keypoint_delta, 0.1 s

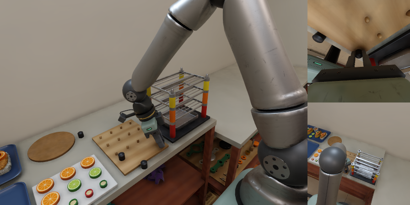R 2 443 521, 34 94 0, 0 0 100, 21. Base. Camera 471, -3 47 88, 100 5 0

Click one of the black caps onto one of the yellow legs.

R499500500502499510502499490 B500500500
